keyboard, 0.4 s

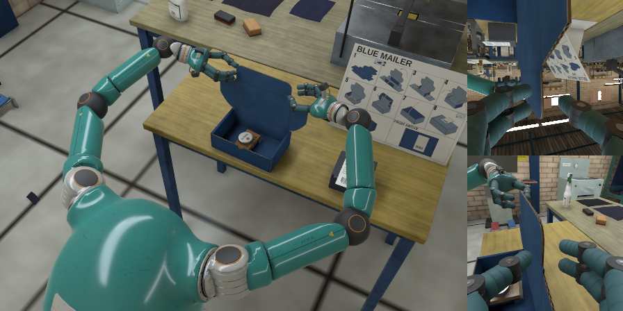R 184 935 1029, -63 24 73, 74 -7 66, 28, tips 0 -22 145, 12 23 146, -12 22 146. L -16 931 1151, 95 24 -20, 23 -8 97, 28, tips 0 23 145, 12 -22 146, -12 -22 146. Base. Camera 1976, -1 77 64, 100 1 0

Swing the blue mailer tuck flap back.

R> a28 w16 x1 L> d27 s17 x3 thumb 0 3 2 index 0 -1 1 middle 0 -1 1
